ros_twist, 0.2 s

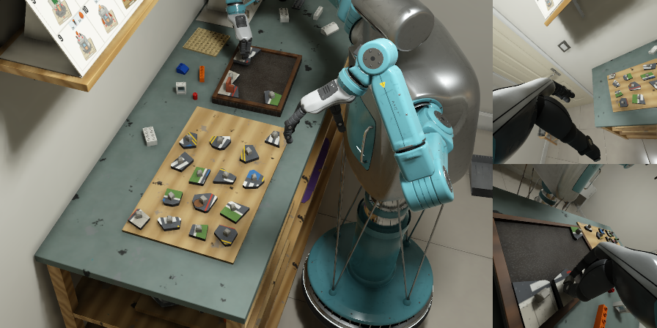R 364 -515 63, 2 3 -100, -3 100 3, 5, tips 15 32 124, 15 61 125, 6 44 72. L 388 310 475, 0 0 -100, -100 0 0, 96, tips 15 12 123, 21 -106 124, 4 -106 125. Base. Camera 781 1353 1509, -16 -68 -72, -98 21 2

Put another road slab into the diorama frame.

right_twist: {linear: {x: 0.000, y: -0.001, z: -0.026}, angular: {x: 0.00, y: 0.00, z: 0.00}}
right_gripper: {position: 0.003}
right_thumb: {thumb_x: 0.000, thumb_y: 0.000, thumb_z: 0.000}
right_index: {index_x: 0.000, index_y: 0.000, index_z: 0.000}
right_middle: {middle_x: 0.000, middle_y: 0.000, middle_z: 0.000}
left_twist: {linear: {x: 0.000, y: 0.000, z: 0.000}, angular: {x: 0.00, y: 0.00, z: 0.00}}
left_gripper: {position: 0.096}
left_thumb: {thumb_x: 0.000, thumb_y: 0.000, thumb_z: 0.000}
left_index: {index_x: 0.000, index_y: 0.000, index_z: 0.000}
left_middle: {middle_x: 0.000, middle_y: 0.000, middle_z: 0.000}
cmd_vel: {linear: {x: 0.000, y: 0.000}, angular: {z: 0.00}}
